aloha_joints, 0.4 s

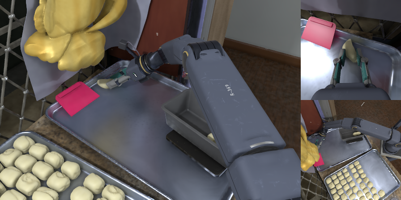R joints 5 78 -4 46 69 54 72, 778 89 22, 39 68 -62, 87 -50 0, 30. Camera 29 221 600, 71 -26 -66, -30 -95 5
[0.091, 1.368, -0.062, 0.801, 1.196, 0.946, 1.252, 0.32]

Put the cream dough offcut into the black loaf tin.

[0.092, 1.371, -0.061, 0.800, 1.197, 0.946, 1.251, 0.19]
